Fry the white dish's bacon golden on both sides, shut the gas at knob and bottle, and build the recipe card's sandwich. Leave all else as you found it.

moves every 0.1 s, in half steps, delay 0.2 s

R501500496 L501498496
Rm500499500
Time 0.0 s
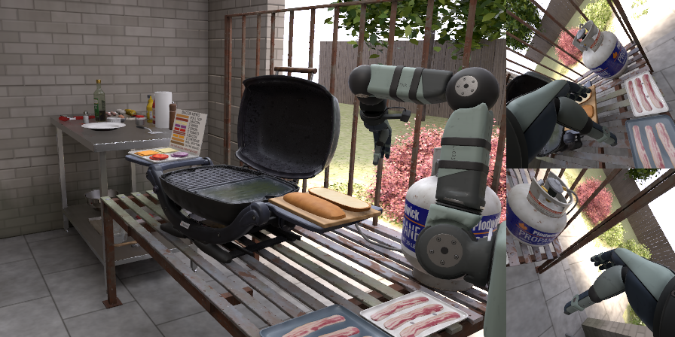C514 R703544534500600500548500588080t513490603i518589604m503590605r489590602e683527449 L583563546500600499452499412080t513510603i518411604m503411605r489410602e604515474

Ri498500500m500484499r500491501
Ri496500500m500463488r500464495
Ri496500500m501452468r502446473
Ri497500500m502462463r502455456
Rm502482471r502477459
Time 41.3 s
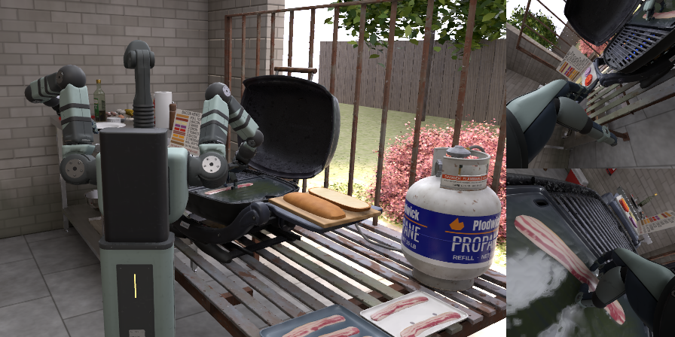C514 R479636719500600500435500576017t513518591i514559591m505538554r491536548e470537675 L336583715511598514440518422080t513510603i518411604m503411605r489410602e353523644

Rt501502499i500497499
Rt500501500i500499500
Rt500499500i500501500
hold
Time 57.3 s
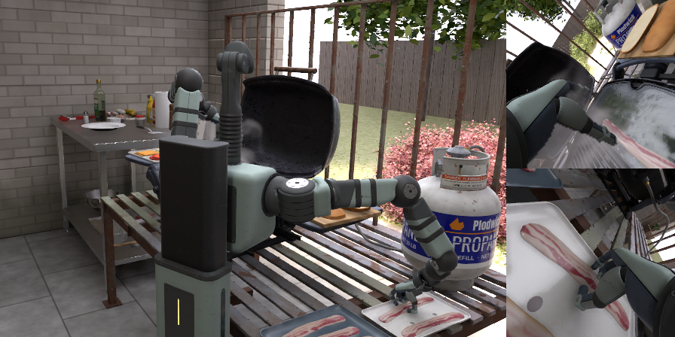C514 R622692586500600500445500583022t513515590i513563591m505537558r492534552e605589564 L479583700517598505405518473080t513510603i518411604m503411605r489410602e449524634

R500484500t500503500m500500498r500500498
R498466498
R493444497t501504500i501496499m500500498r500501498
R489422494
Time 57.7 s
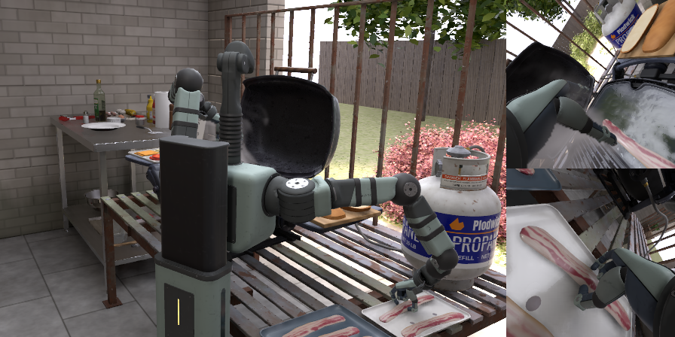C514 R622689586500600500445500583021t513515590i514562592m505537555r492534550e605586564 L479583700517598505405517473080t513510603i518411604m503411605r489410602e449524634

R484402490
R482390489t500505499i500495499r500501499
R482388489
R482388489
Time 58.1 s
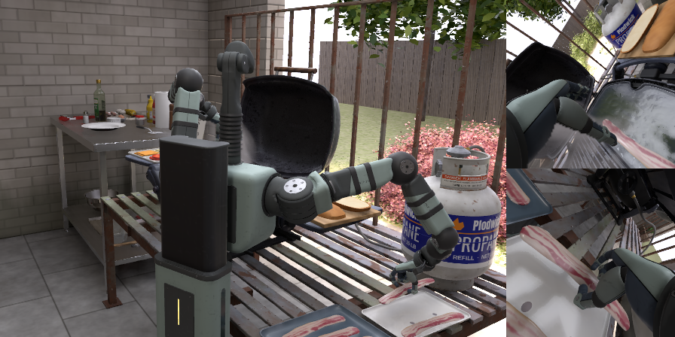C514 R619669584500600500445500583021t514516591i514562592m505537554r492535549e601568565 L479583700517598505405517473080t513510603i518411604m503411605r489410602e449523634

R484388489
R484388489
R482390487
R482390487
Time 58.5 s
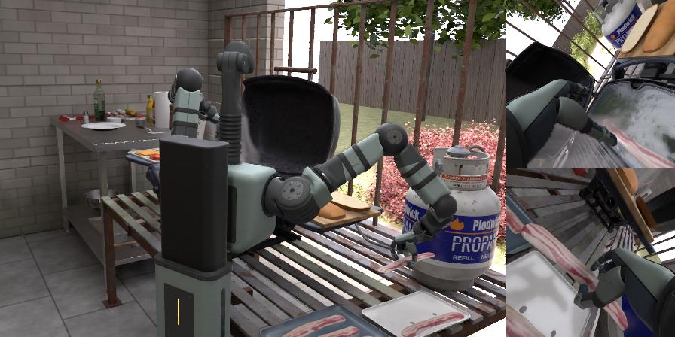C514 R616642581500600500445500583020t514516591i514561592m505537554r492536548e591550564 L479583700517598505405517473080t513510603i518411604m503411605r489410602e449524634

R482390489
R480390491500502500500
R479390493
R475400510498508500500
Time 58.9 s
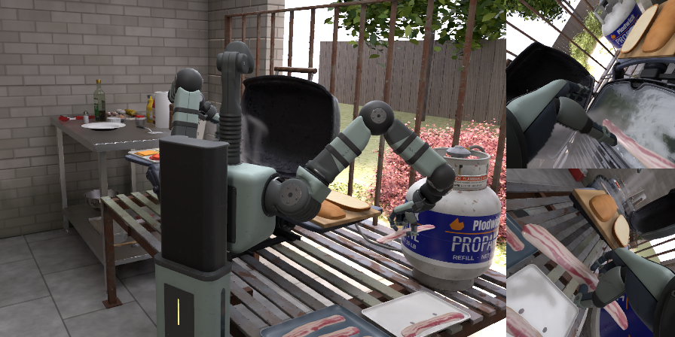C514 R612618579500600500446500584019t514517591i514561592m505537554r492536548e578536558 L479583700517598505405517473080t513510603i518411604m503411605r489410602e449524634

R467422544500520500500
R460450576500530502500
R459478596500536502500
R460494602500538500500
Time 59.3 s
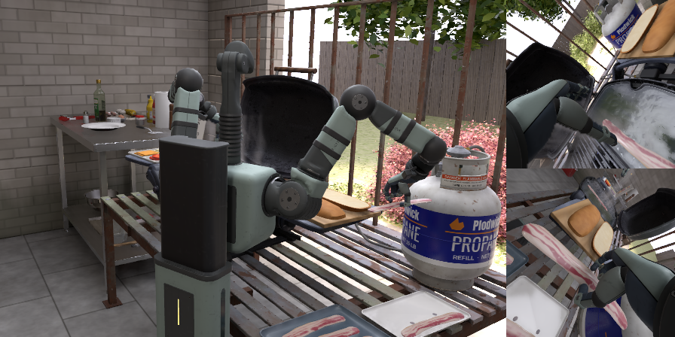C514 R605603591500600500460500592019t514517591i514561592m505537554r492536548e564527558 L478583700517598505405518473080t513510603i518411604m503411605r489410602e449524634

R460500602500538500500e437492573
R464502589502532500500e442502579
R473502569502526500500
R483500543502516500500
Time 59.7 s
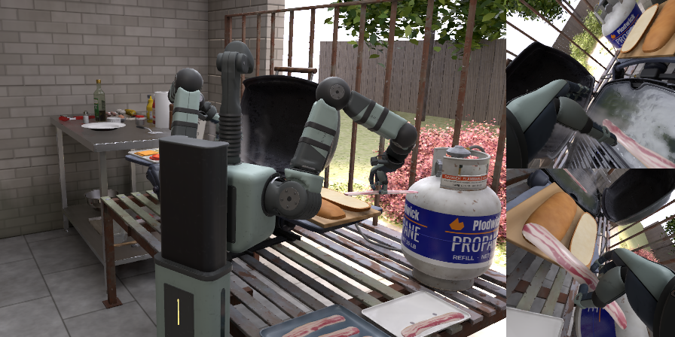C514 R597604612500600499485501599019t514517591i514561592m505537554r492536548e551525572 L478583700517598505405518473080t513510603i518411604m503411605r489410602e449524634

R493498517502508500500
R498498500t500505499i501495498
hold
hold
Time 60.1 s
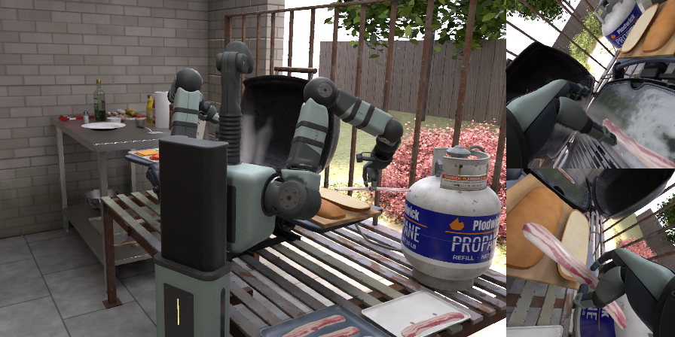C514 R595604616500600500491500600019t514517591i514561592m505537554r492536548e547525576 L478583700517598505405518473080t513510603i518411604m503411605r489410602e449524634

hold
hold
R502500498
hold
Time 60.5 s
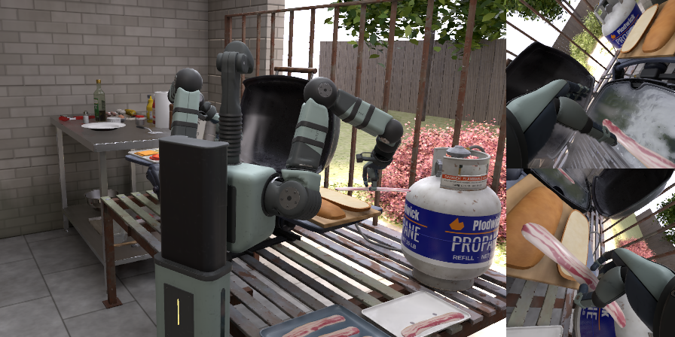C514 R595603616500600500491500600019t514517591i514560591m505537554r492536548e547525576 L478583700517598505405518473080t513510603i518411604m503411605r489410602e449524634

hold
hold
R499498496 B500502502
B502508511
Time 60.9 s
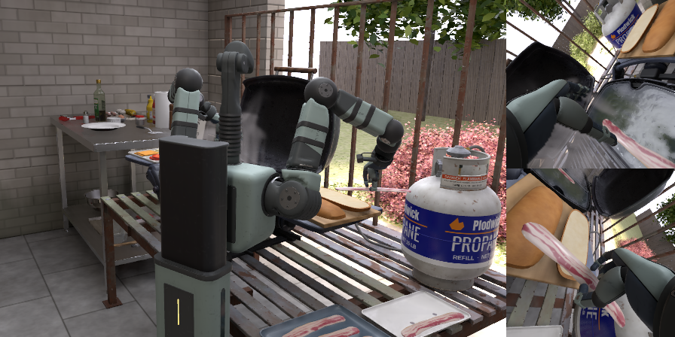C514 R596604616500600500491500600019t514517591i514560591m505537554r492536548e547526576 L478583700517598505405518473080t513510603i518411604m503411605r489410602e449524634

R498498498 B504517524
B505526537
B506534548
B508541558
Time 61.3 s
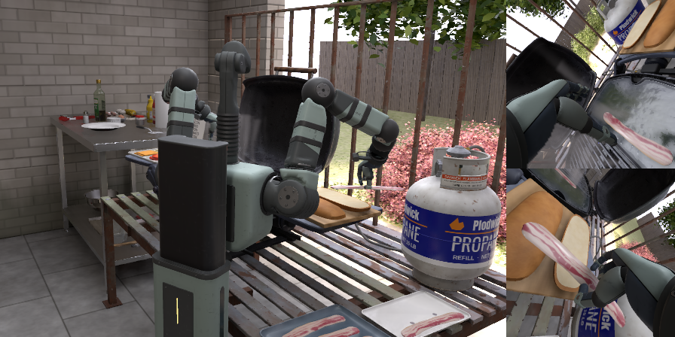C514 R589604627499600500485500599019t514517591i514560591m505537554r492536548e542526585 L466583704516599506407517467080t513510603i518411604m503411605r489410602e440524637

B509547566
B508551572
B508553574
B508553575
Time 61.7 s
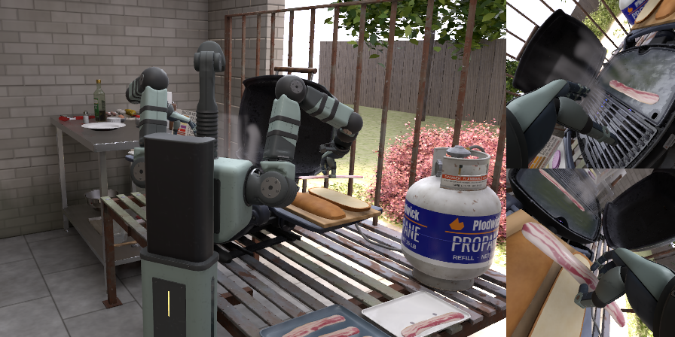C514 R554604666500600500463500593018t514517591i514560591m505537554r492536548e522525611 L418583714515598509417517447080t513510603i518411604m503411605r489410602e412524642

B509552573
B508548569
B507544562
B506537553
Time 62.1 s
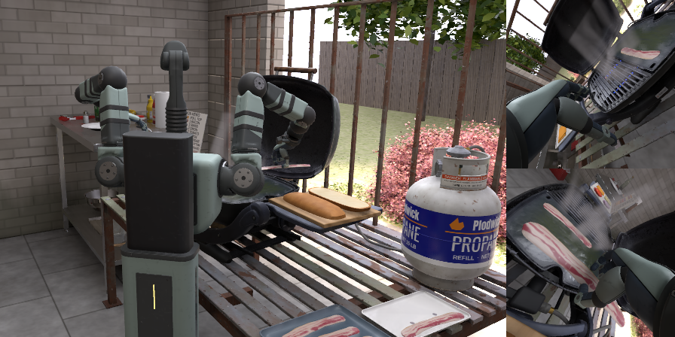C514 R513604695500600500444500583018t514517591i514560591m505537554r492536548e494525634 L370583712513598512430518431080t513510603i518411604m503411605r489410602e380523640

B506530542
B505521531
B503512518
hold
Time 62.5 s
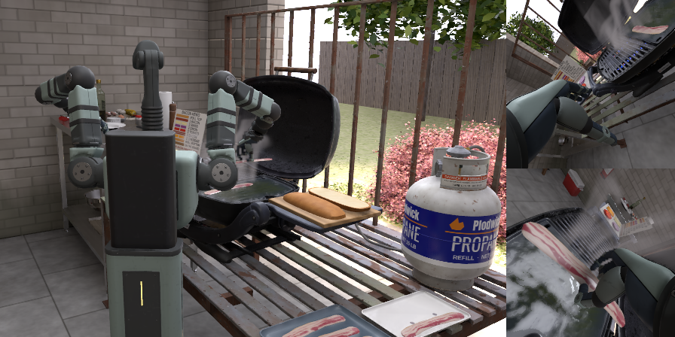C514 R491603705500600500435500576018t514517591i514560591m505537554r492536548e475525645 L346583706511598514438518423080t513510603i518411604m503411605r489410602e361523635

hold
hold
hold
hold
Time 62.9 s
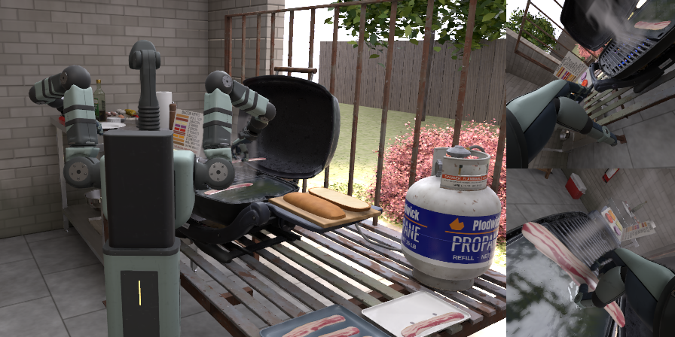C514 R490604706500600500434500575018t514517591i514560591m505537554r492536548e473525646 L345583706511598514439517423080t513510603i518411604m503411605r489410602e360523635

hold
hold
hold
R499520496
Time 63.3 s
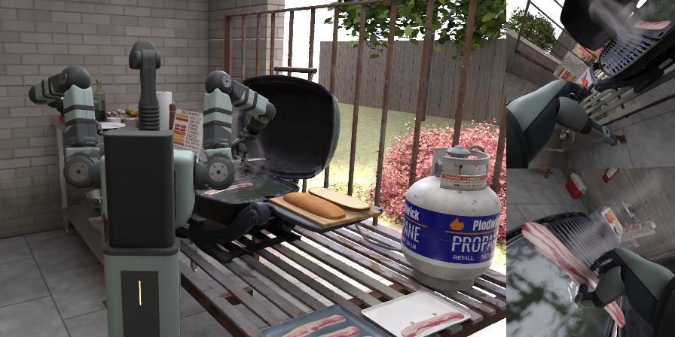C514 R489604706500600500434500575018t514517591i514560591m505537554r492536548e473525646 L344583706511598514439518423080t513510603i518411604m503411605r489410602e359524635

R497544494500502500500
R495568493500504500500
R496584490502506500500
R496586490502506500500
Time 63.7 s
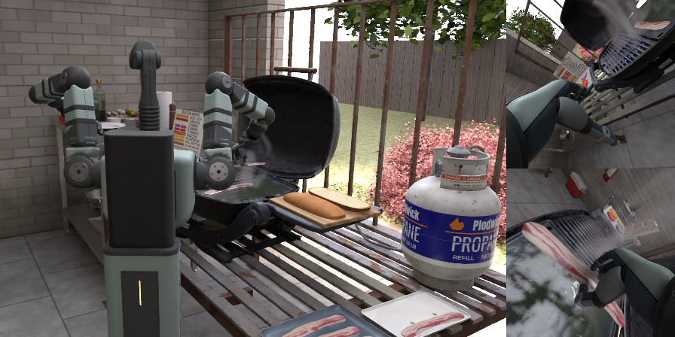C514 R489612706500600500435500576018t514517591i514560591m505537554r492536548e473527650 L344583706511598514439518423080t513510603i518411604m503411605r489410602e359524635

R497576492500504500500
R497560494
R499544496
R500532498
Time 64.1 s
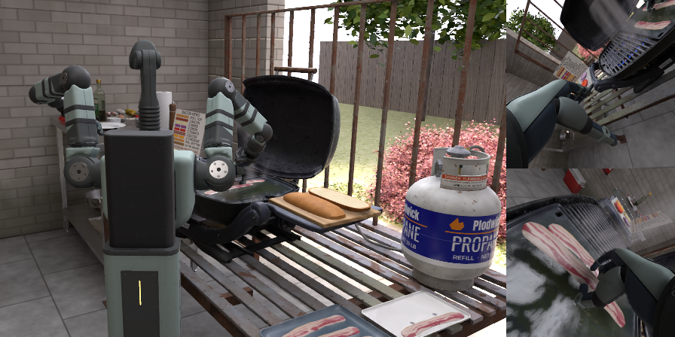C514 R488629704500600500438500578018t514517591i514560591m505537554r492536548e475533659 L344583706511598514439518423080t513510603i518411604m503411605r489410602e359524635

R500526498t501504499i500496499
R502516498
hold
hold
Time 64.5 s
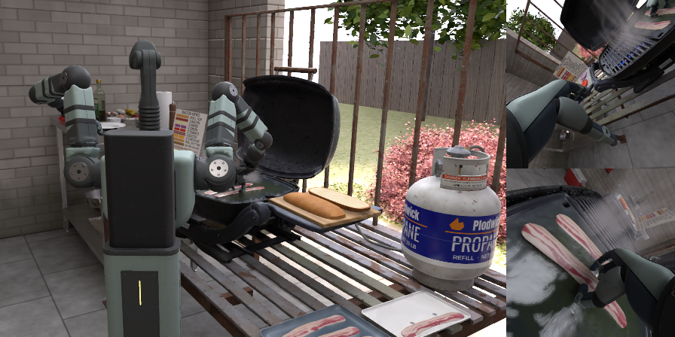C514 R488635704500600500438500578018t514518591i514560592m505537554r492536548e477535663 L344583706511598514439518423080t513510603i518411604m503411605r489410602e359524635

hold
Rt500502499i500498499
Rt499500500i500501500
Rt500499500
Ri500501500
Rt500498500i500501500
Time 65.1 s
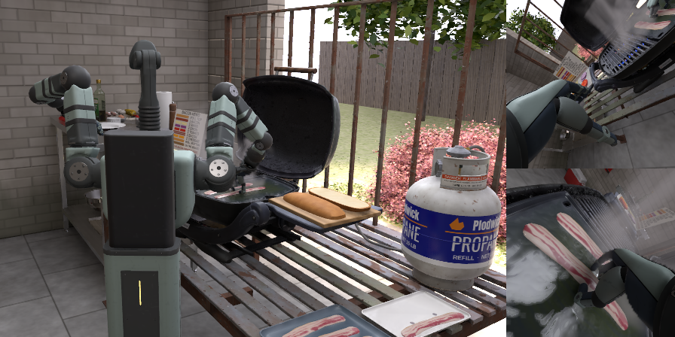C514 R488635704500600500438500578019t514518591i514561592m505537554r492536548e477535663 L344583706511598514439518423080t513510603i518411604m503411605r489410602e359524635

Rt499496500i499504500m500499503r500499503
Rt497493500i499508500m500500505r500498505
Rm500499506r500498506
Rt499496500m500500505
Rt501498500m500500504r500500503
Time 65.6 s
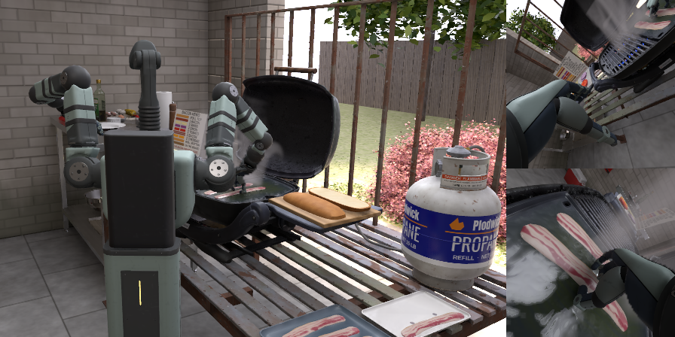C514 R488635704500600500438500578026t512512591i513566592m505536557r492534551e477535663 L344583706511598514439518423080t513510603i518411604m503411605r489410602e359524635

hold
hold
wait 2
R500478498
R500454498e480482475
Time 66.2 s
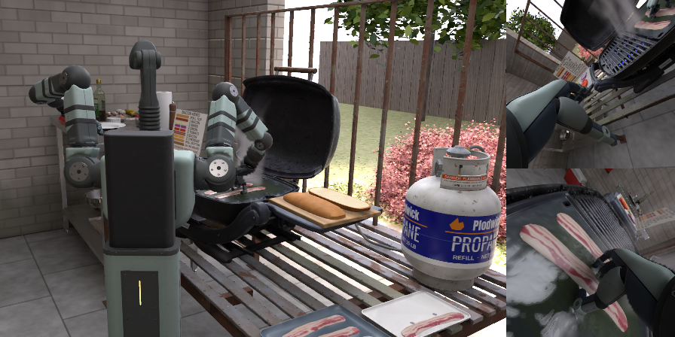C514 R488635704500600500438500578031t513509591i513569592m505536562r492534555e477535663 L344583706511598514439518423080t513510603i518411604m503411605r489410602e359524635

R500430498e473474462
R505418495
R533422488500492500500
R563438479500484500500
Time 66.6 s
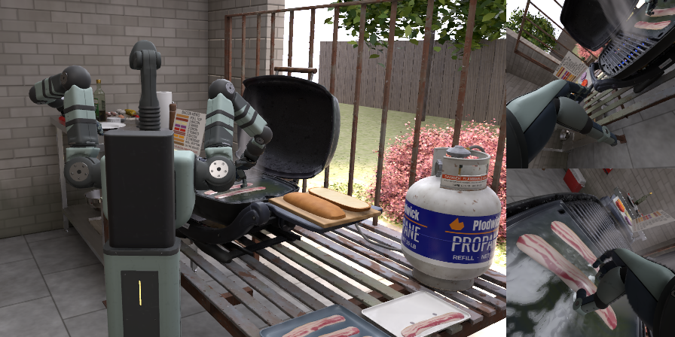C514 R488624704500600500438500578031t513509591i513569592m505536562r492534555e473530655 L344583706511598514439518423080t513510603i518411604m503411605r489410602e359524635

R591464473500478500500
R604482468500474500500
R608490466500472500500
R606490466500472500500
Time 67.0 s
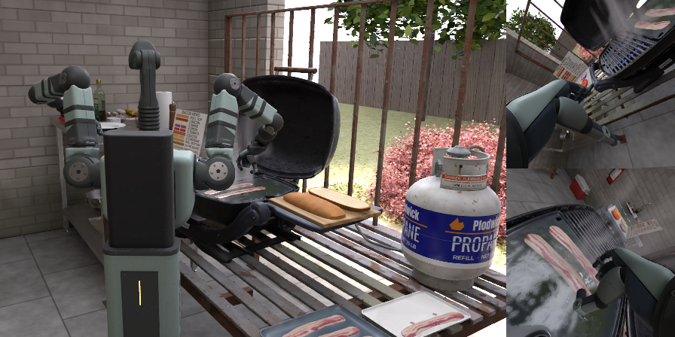C514 R502613700500600500428500569031t513509591i513569592m505536562r492534555e488528649 L344583706511598514439518423080t513510603i518411604m503411605r489410602e359524635

R606490466498472500500
R607490464498472498500e608536466
R605490464500474498500e609544451
R598490467500476500500e606556444
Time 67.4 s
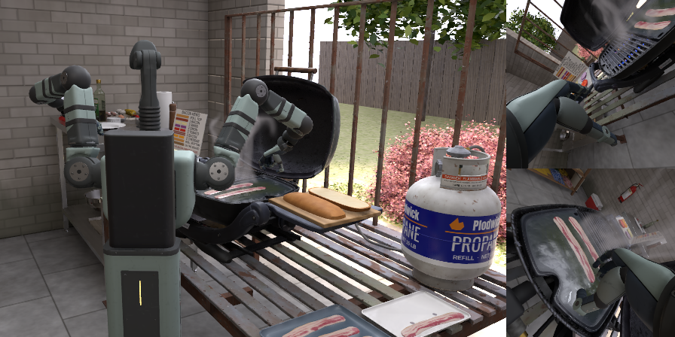C514 R529611692500600500413500550031t513509591i513569592m505536562r492534555e511534644 L345583706511598514439518423080t513510603i518411604m503411605r489410602e359523635

R581492472500480500500e589560451
R558494480500486498500
R529496489500492498500
hold
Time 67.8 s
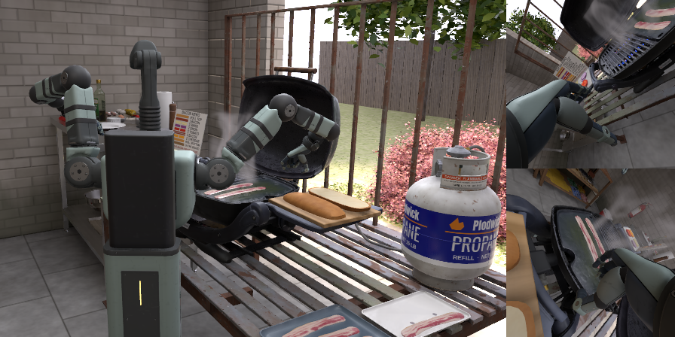C514 R546609686499600500407499537031t513509591i513569592m505536562r492534555e530546633 L345583706511598514439518423080t513510603i518411604m503411605r489410602e359524635

hold
hold
hold
hold
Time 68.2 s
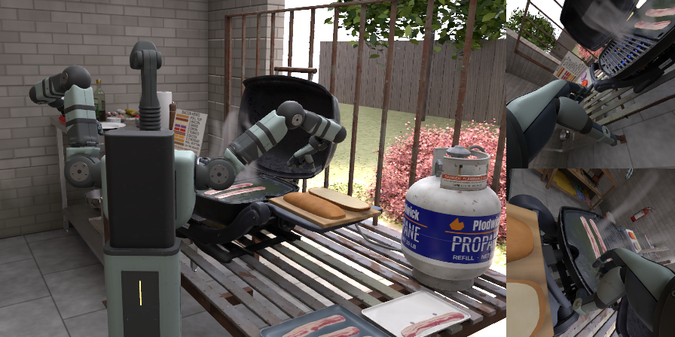C514 R548609686500600500406500535031t513509591i513569592m505536562r492534555e531547633 L345583706511598514439517423080t513510603i518411604m503411605r489410602e359524635

hold
hold
R495498497
hold
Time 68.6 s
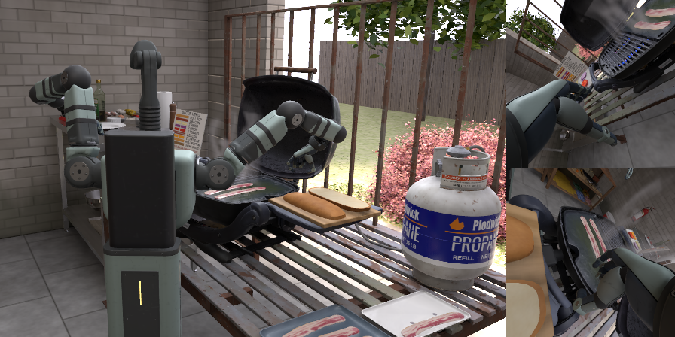C514 R548609686500600500406500535031t513509591i513569592m505536562r492534555e531547633 L345583706511598514439517423080t513510603i518411604m503411605r489410602e359524635

hold
hold
B500498497
B498491488
B496481475
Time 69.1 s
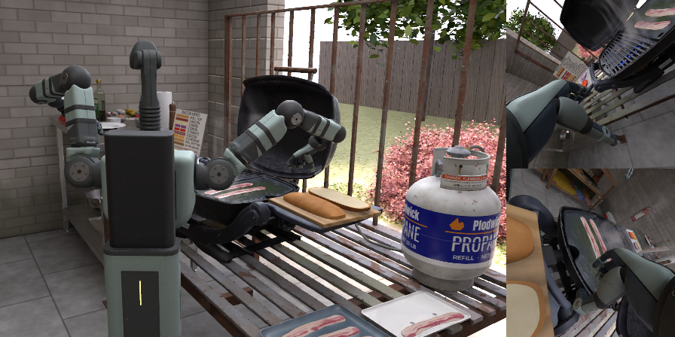C514 R548609685500600500407500536031t513509591i513569592m505536562r492534555e531547633 L345583706511598514439518423080t513510603i518411604m503411605r489410602e360524636

B493471462
B491462451
B489455441
R504500497 B487450433
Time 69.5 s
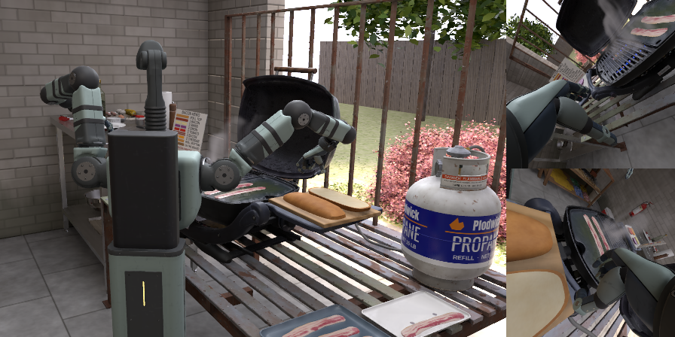C514 R568609669500600500411500545031t513509591i513569592m505536562r492534555e546547618 L368583711513598512431518430080t513510603i518411604m503411605r489410602e376523639

B486446428
B485444425
B485444425
B485446427
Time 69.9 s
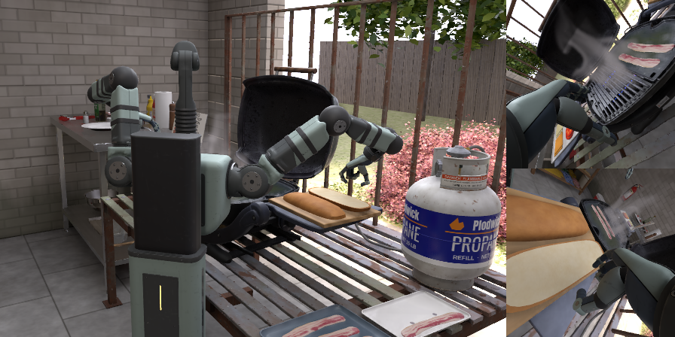C514 R603609630500600500423500563031t513509591i513569592m505536562r492534555e571547585 L417583714515598510418517446080t513510603i518411604m503411605r489410602e409523642

B486449431
B488453438
B490460447
B492469458
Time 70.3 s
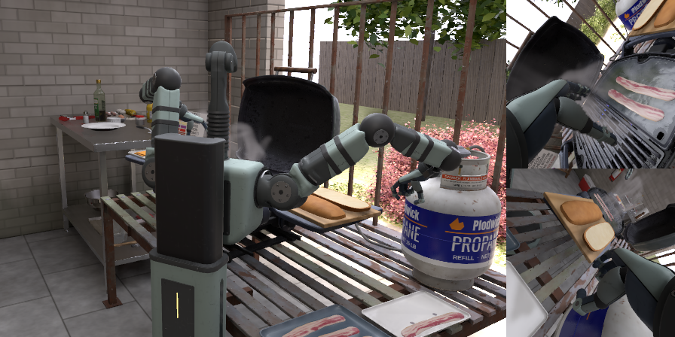C514 R629609585500600500438500578031t513509591i513569592m505536562r492534555e587547549 L465583706516598506408517465080t513510603i518411604m503411605r489410602e441524638

B495478469
B497487482
hold
hold
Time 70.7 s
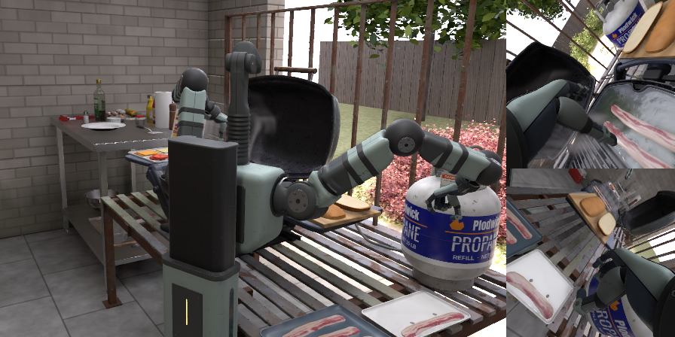C514 R637609563500600500445500584031t513509591i513569592m505536562r492534555e592546531 L485583699517598505405517474080t513510603i518411604m503411605r489410602e455524635

hold
hold
hold
hold
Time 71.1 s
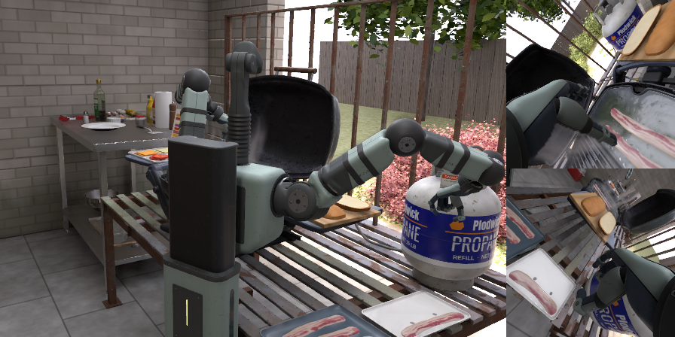C514 R636609563500600500446500584031t513509591i513569592m505536562r492534555e592547530 L485583700517598505405518474080t513510603i518411604m503411605r489410602e455524634

hold
hold
R496524501
R498554502500502500500
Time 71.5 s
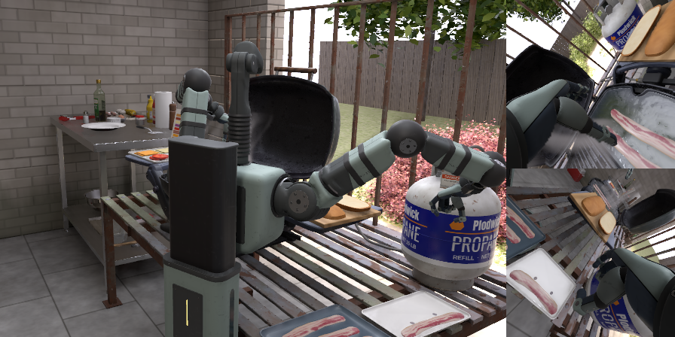C514 R637609563500600500446500584031t513509591i513569592m505536562r492534555e592547530 L485583699517598505405517474080t513510603i518411604m503411605r489410602e455524634

R501580504500504500500
R499598506500504500500
R499606504500504500500
R499606504500504498500
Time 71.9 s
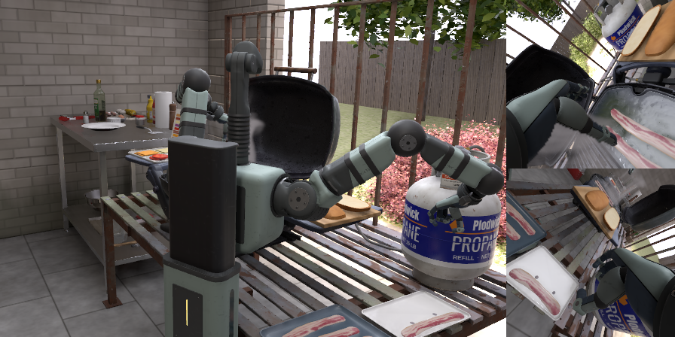C514 R637626564500600500447500585031t513509591i513569592m505536562r492534555e597550540 L485583699517598505405517474080t513510603i518411604m503411605r489410602e455524634

R499606504502504498500
R499606504500504500500
R499606504500504500500
R499606506500504498500
